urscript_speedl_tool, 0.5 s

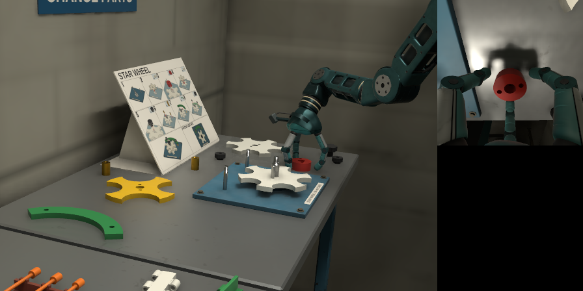R 260 468 1578, 0 100 0, 78 0 63, 78, tips 0 -47 153, 41 23 152, -41 23 152. Base. Camera 485, 1 26 97, 100 -5 0

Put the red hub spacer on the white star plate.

speedl(in_tool([0.000, 0.000, 0.000, 0.00, 0.00, 0.00]), a=5)
rq_move(148)
set_thumb([0.000, 0.018, 0.001])
set_index([-0.013, -0.006, 0.000])
set_middle([0.014, -0.007, 0.000])
set_base([0.000, 0.000, 0.000])
